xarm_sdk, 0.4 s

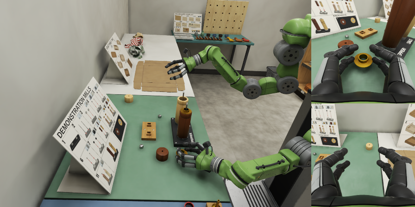R 660 -275 1015, 89 7 -44, 8 -100 0, 71, tips 18 -44 146, 18 43 146, -18 43 147, -18 -43 147. L 627 166 843, 69 -69 -23, -70 -71 0, 24, tips 18 21 145, 18 -19 144, -18 -30 147, -18 31 146. Base. Camera 787 821 1480, -4 -85 -52, -100 2 5
right.set_servo_cartesian([660.0, -275.4, 1015.2, 179.7, -63.9, 5.1])
right.set_gripper_position(479)
right.move_thumb(18.4, -43.6, 146.5)
right.move_index(18.4, 43.4, 146.4)
right.move_middle(-18.4, 43.4, 146.5)
right.move_ring(-18.4, -43.3, 146.6)
left.set_servo_cartesian([627.1, 166.5, 843.1, -179.7, -76.7, -45.1])
left.set_gripper_position(163)
left.move_thumb(18.4, 21.4, 144.8)
left.move_index(18.4, -18.8, 143.9)
left.move_middle(-18.4, -29.5, 146.6)
left.move_ring(-18.4, 31.3, 146.4)
base.move(0.0, 0.0, 0.0)

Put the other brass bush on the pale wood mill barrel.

right.set_servo_cartesian([659.6, -275.7, 1015.4, 179.7, -63.9, 5.1])
right.set_gripper_position(482)
right.move_thumb(18.4, -43.8, 146.4)
right.move_index(18.4, 44.2, 146.3)
right.move_middle(-18.4, 43.7, 146.5)
right.move_ring(-18.4, -42.9, 146.4)
left.set_servo_cartesian([650.5, 156.9, 933.8, -179.0, -76.9, -37.2])
left.set_gripper_position(263)
left.move_thumb(18.4, 28.1, 147.0)
left.move_index(18.4, -27.3, 146.7)
left.move_middle(-18.4, -25.8, 146.1)
left.move_ring(-18.4, 24.0, 145.9)
